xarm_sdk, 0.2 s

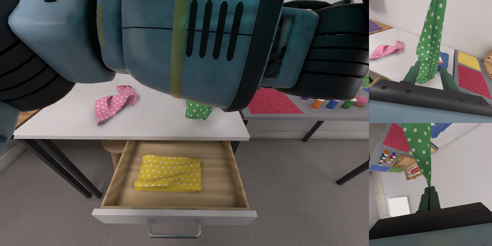R 661 -41 1270, 76 -48 -43, 53 85 0, 2. L 568 -88 1081, 91 22 -35, 24 -97 -1, 50. Base. Head 0 42. Camera 232 0 1200, 74 0 -67, 0 -100 0
right.set_servo_cartesian([660.7, -41.0, 1269.5, -179.4, 64.3, 148.3])
right.set_gripper_position(14)
left.set_servo_cartesian([568.0, -88.5, 1081.0, -178.6, -69.7, 12.4])
left.set_gripper_position(386)
base.move(0.0, 0.0, 0.0)
head.move(0.0, 42.0)

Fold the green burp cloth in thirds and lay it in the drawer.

right.set_servo_cartesian([662.7, -49.0, 1267.5, -179.4, 64.4, 148.2])
right.set_gripper_position(10)
left.set_servo_cartesian([567.0, -88.4, 1079.0, -177.2, -69.8, 10.6])
base.move(0.2, -0.1, 0.0)
